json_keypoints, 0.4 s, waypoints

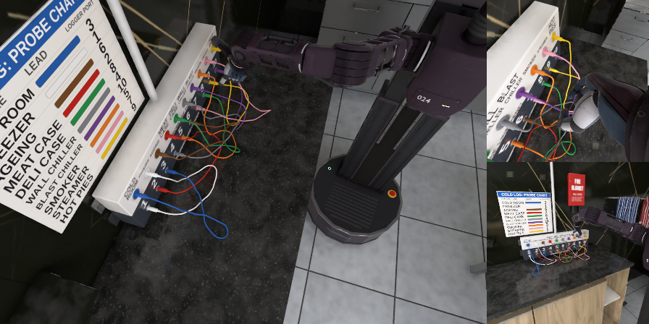R 329 -608 213, 44 -40 -80, -89 -11 -44, 13, tips 14 22 91, 14 58 91, 5 37 62, -8 34 55, -18 33 50. Base. Camera 900 -216 903, -43 -25 -87, -46 89 -3
{"arm": {"points": [276.0, -560.4, 309.2, 343.9, -606.4, 220.1, 314.5, -610.2, 205.7], "thumb": [13.8, 21.7, 90.7], "index": [14.2, 57.6, 91.4], "middle": [5.2, 36.9, 61.9], "ring": [-8.1, 33.8, 55.2], "little": [-17.5, 32.7, 49.9]}, "base": [0.0, 0.0, 0.000]}

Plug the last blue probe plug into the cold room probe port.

{"arm": {"points": [181.4, -624.2, 308.6, 252.0, -663.3, 218.2, 222.5, -668.4, 203.5], "thumb": [14.1, 21.0, 90.7], "index": [14.3, 57.9, 91.6], "middle": [5.2, 37.0, 62.1], "ring": [-8.1, 33.9, 54.9], "little": [-17.7, 32.7, 49.6]}, "base": [-0.1, 0.0, 0.000]}
